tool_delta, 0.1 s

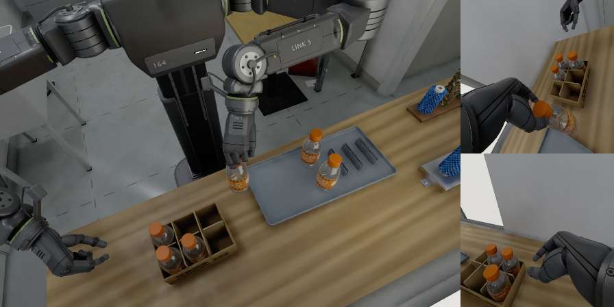R -311 532 131, 59 77 25, 40 0 -92, 6, tips 13 26 104, 13 52 105, 5 37 62, -8 34 56, -18 33 50. L -32 487 313, 0 100 1, 17 -1 98, 15, tips 12 -20 105, 12 -58 106, 5 -37 56, -8 -35 49, -18 -34 45. Base. Camera 1610, -7 83 55, 100 9 0

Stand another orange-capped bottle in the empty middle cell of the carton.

R500500500500500500501t500499500i500500500m500500500r500500499l500500500 L546454500501501511485t500493499i501508499m500499499r500500500l500500500 B500500500
